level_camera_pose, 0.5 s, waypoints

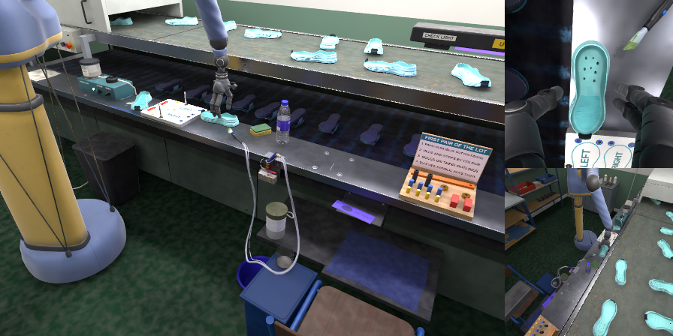R -152 741 1686, -1 100 0, -48 0 -88, 90, tips 0 -57 177, 15 55 178, -15 55 178. Base. Camera 1562, 0 55 83, 100 -1 0
R462685672499600500452500412090t500500500i500500500m500500500 B500500500

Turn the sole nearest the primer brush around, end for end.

R462695671499600500452500412090
